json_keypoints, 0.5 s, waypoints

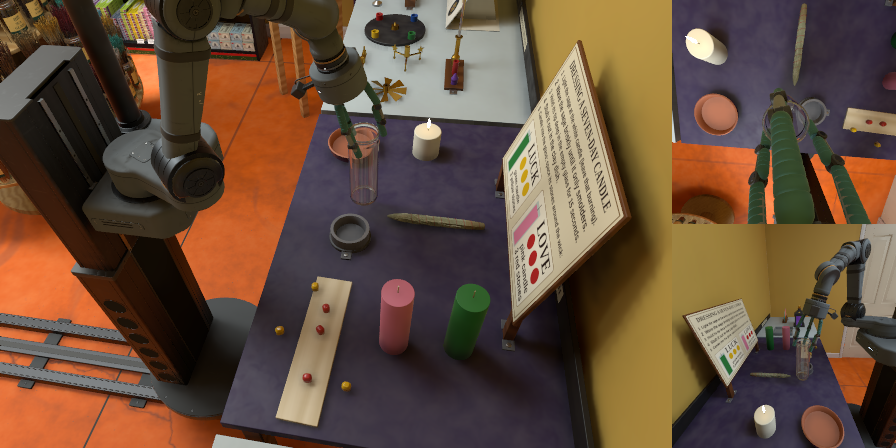R 491 172 226, 27 10 -96, 74 -66 14, 70. Base. Camera 615 -659 914, -15 64 -76, 98 18 -5
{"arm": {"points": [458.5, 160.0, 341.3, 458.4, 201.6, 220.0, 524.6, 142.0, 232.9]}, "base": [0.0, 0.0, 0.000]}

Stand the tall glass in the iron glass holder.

{"arm": {"points": [442.3, 87.6, 352.6, 457.1, 120.7, 232.8, 497.9, 63.3, 243.1]}, "base": [0.1, 0.0, 0.000]}
